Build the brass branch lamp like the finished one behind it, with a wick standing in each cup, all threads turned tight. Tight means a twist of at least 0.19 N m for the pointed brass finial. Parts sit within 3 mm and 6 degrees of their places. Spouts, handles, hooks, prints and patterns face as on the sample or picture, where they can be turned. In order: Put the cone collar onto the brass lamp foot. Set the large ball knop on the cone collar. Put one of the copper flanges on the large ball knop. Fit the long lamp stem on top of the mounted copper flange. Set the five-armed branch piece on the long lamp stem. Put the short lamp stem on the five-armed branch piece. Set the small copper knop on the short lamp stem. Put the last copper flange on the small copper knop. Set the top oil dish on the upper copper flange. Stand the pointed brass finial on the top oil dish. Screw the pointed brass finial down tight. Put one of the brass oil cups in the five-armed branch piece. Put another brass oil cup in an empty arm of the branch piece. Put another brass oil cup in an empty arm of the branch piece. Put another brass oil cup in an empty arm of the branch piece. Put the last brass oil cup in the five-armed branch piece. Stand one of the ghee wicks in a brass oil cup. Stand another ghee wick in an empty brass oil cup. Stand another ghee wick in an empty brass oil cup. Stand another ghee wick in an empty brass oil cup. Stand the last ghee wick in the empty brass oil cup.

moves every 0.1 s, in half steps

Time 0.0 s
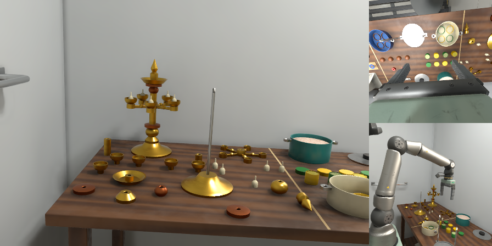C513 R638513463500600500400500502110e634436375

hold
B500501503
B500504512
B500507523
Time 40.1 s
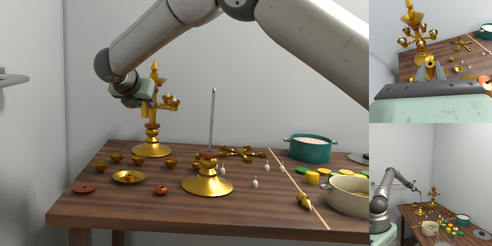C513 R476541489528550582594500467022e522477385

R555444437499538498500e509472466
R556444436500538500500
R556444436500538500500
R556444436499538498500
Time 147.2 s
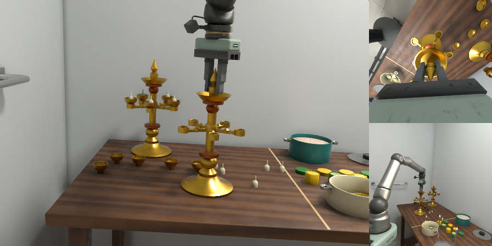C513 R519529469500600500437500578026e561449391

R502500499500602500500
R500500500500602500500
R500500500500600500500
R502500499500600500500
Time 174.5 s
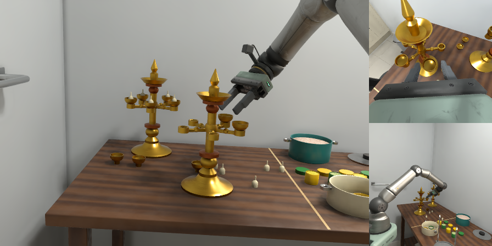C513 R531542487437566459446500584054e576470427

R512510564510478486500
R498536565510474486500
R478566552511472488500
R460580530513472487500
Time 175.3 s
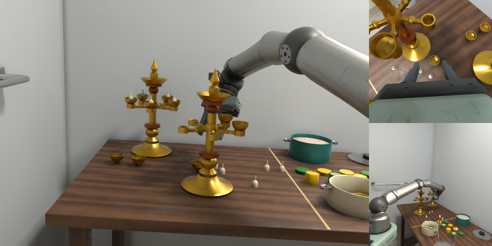C513 R521566499466583455420500560058e562500439

R464556480510490494500
R478536488507494496500
R492518495
hold
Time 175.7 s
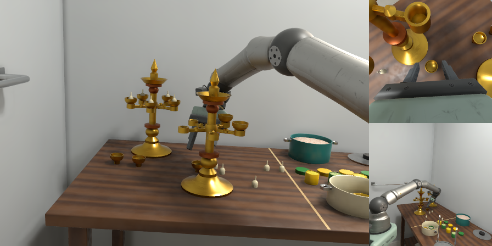C513 R514577495473587458416500555058e556501437

hold
hold
hold
R500504500
R499512498
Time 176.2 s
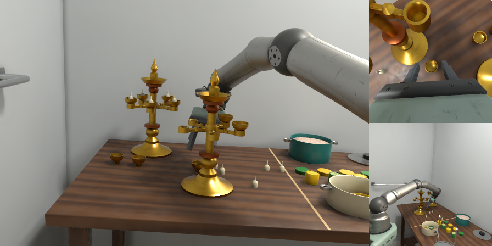C513 R514578495473587458416500555058e556501437

R499522498
R498528501
R498532501
R500530500
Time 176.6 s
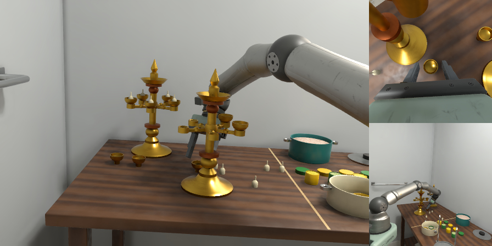C513 R513584495473587458416500555058e556504438

R500522500
R500518500
R500512500
hold
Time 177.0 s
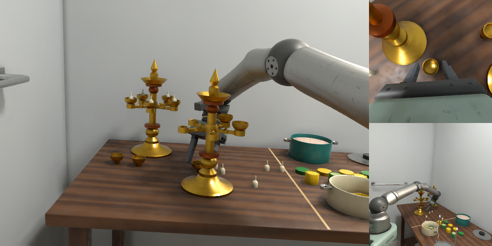C513 R513587495473587458416500555058e556506439

hold
R500500500500500500460
R500500500500500500460
R500500500500500500460
R500500500500500500490
R500500500500500500490
R500500500500500500490
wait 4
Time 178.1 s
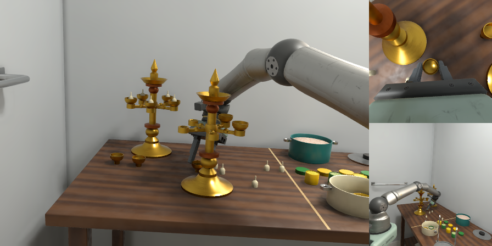C513 R513587495472587458416500555041e556506439

R501482502
R502462503
R504436510502498499500
R507416515505496497500
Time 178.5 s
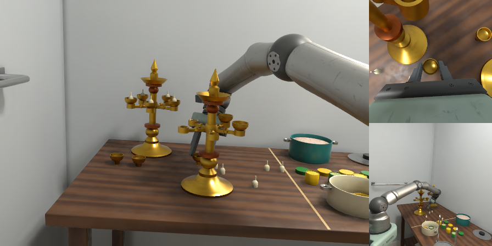C513 R514581496473587458416500555041e557503438

R510404515507494496500
R509400511508492495500
R508398502508488495500e493462481
R504398488508486495500
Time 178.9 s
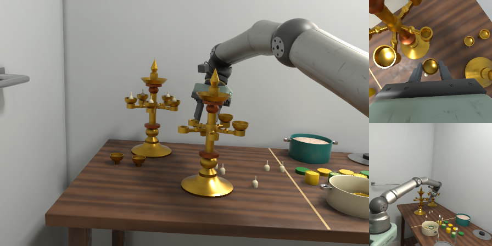C513 R516557498479590463413500549041e557495435

R493414474505484497500
R484432463497482499500
R472460452490480504500
R465484444484482505500
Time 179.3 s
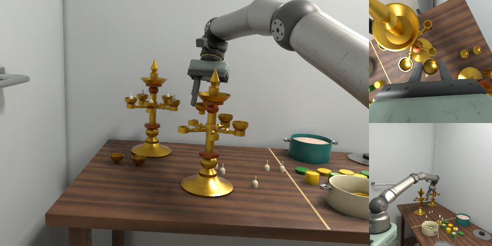C513 R512542491484590460407500537041e554487430

R469500451486488504500
R480508468492492503500
R489506483
R495502496498500501500
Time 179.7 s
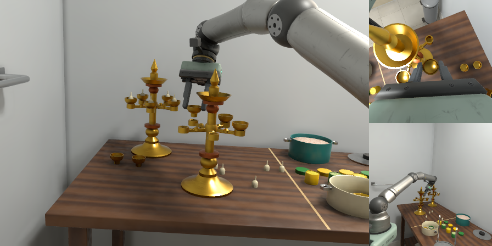C513 R508543483485587453405500530041e552486428

R500500500
hold
hold
hold
R500502500
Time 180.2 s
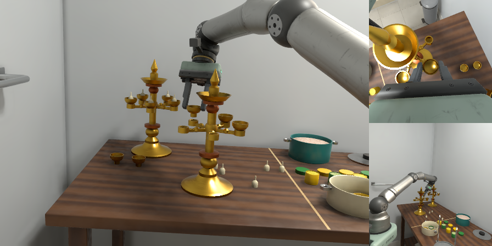C513 R507543483485587452405500530041e552486428

R502506499
R502508499
R500508500
R500512500
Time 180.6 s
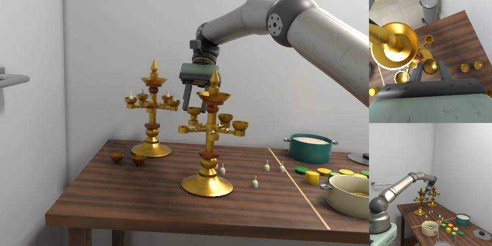C513 R508544483485587452405500530041e552486428

R500514500
R500512500
R500510500
R500508500
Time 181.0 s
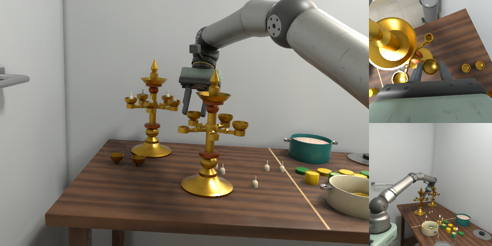C513 R508547483485587452405500530041e552486428

R500504500500500500513
hold
hold
hold
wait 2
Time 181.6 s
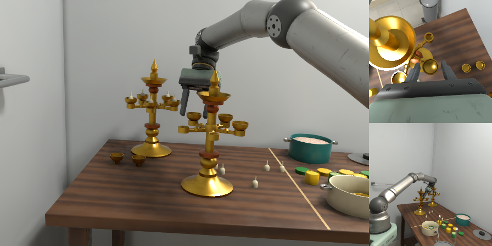C513 R508547483485586452405500530054e552487428

R503488508504500500500
R505476518508500497500
R508474528516502495500
R509484537523502492500
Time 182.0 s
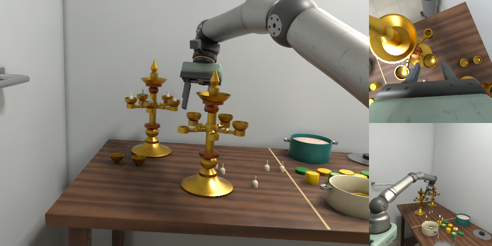C513 R509543488487591460405500531054e552486428

R507490541531502490500
R502502544533502489497
R498508542535502488500
R491514539535502488500
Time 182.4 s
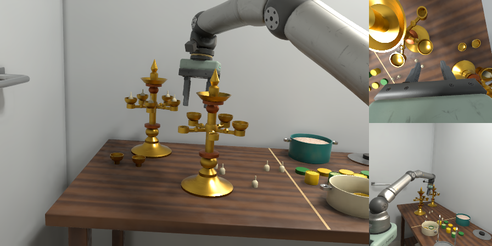C513 R509544497495599485405500533051e549483424

R478520533536500489500
R467528530536498489500
R446538523533494489500
R426548514531492490500
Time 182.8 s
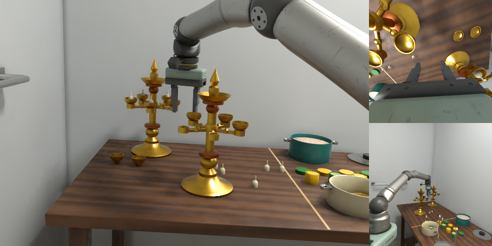C513 R499551503503599510405500530051e541483418

R415554504526492493500
R413554498522490493500
R415560497518490495500
R416562494515490498500
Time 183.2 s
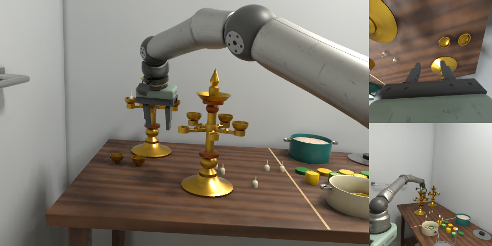C513 R481564502506596526403500523051e530493414

R430562497513492499500
R441564500512494497500
R462552503509496499500
R481536503504498500500
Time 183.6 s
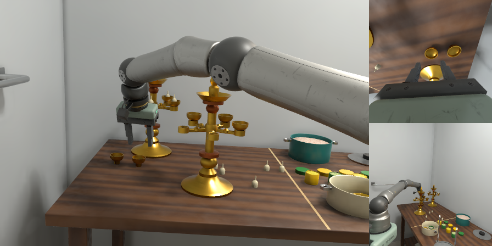C513 R470576502507594533402500519051e523507414

R492516503
R496506500
hold
hold
hold
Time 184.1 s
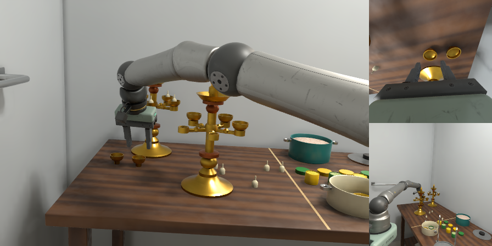C513 R469577502507594534402500519051e523510414

R500506500
R500514500
R500522500
R500528500
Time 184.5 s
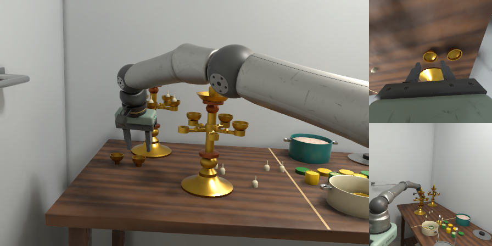C513 R469580502507594534402500519051e523511414

R500530500
R500530500
R502524499
R500518500
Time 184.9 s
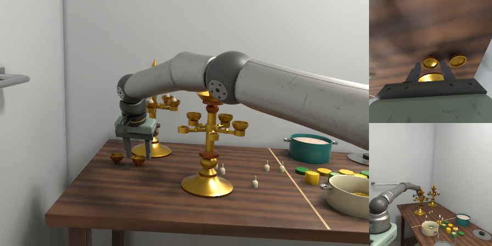C513 R469586502507594534402500519051e522514415

R499510498
hold
R500500500
hold
R500500500500500500460
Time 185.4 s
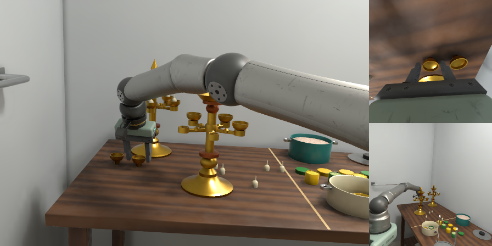C513 R469588502507594534402500519051e522515415

R500500500500500500460
R500500500500500500460
R500500500500500500490
R500500500500500500490
R500500500500500500490
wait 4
R502482499
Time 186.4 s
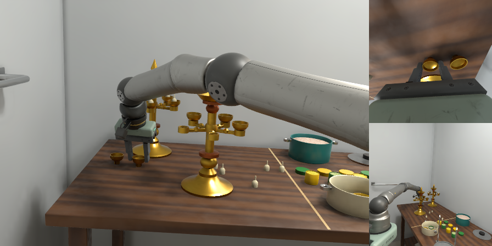C513 R469588502507594534402500519041e522515415

R504462495500502500500
R511440484500504500500
R521426473500508500500
R528414461500512500500
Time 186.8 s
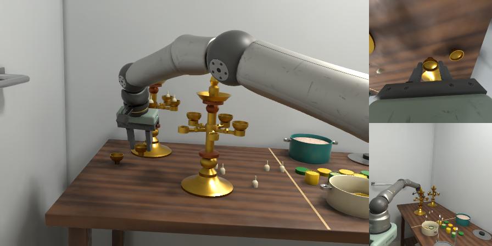C513 R471576499507594534402500522041e522502410

R532414454500514500500
R537418450499514498500e508416441
R540420447499514498500
R540424444499516498500
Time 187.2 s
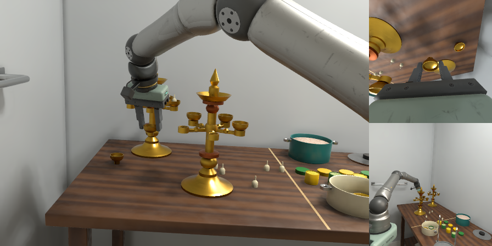C513 R479557488511594533405500532041e524482397

R544428439500518500500
R551440435500516500500
R559452432499514498500
R562472437499510498500
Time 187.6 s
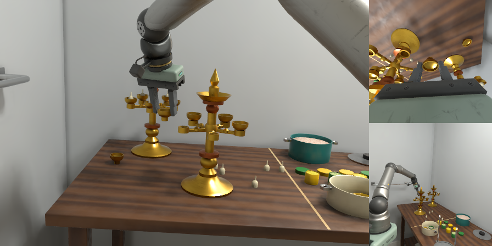C513 R490544474514594531410499543041e531465383

R561488443499508498500
R546500457
R531506474
R514506489
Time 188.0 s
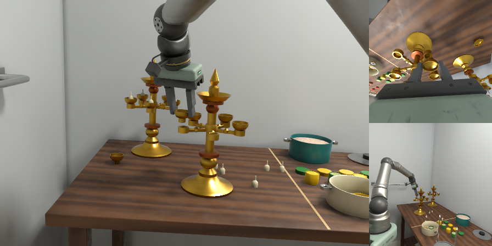C513 R501543464516594530411500546041e537457375

hold
R500500500
hold
hold
R500502500
